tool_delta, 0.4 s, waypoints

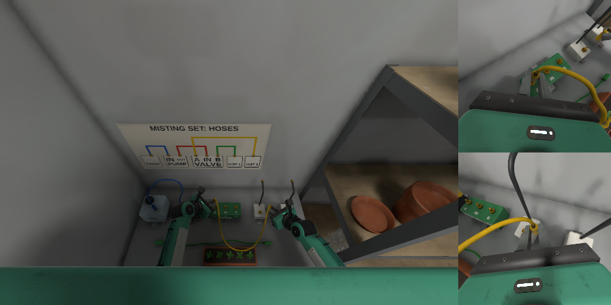R 203 823 344, -40 63 67, 86 0 51, 15. L -76 809 367, 52 70 50, 70 -1 -72, 15. Base. Head 0 49. Camera 1705, 0 76 65, 100 0 0

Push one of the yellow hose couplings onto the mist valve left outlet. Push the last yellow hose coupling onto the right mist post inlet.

R497499501500500500485 L497499502500500499485 B500500500 E501500
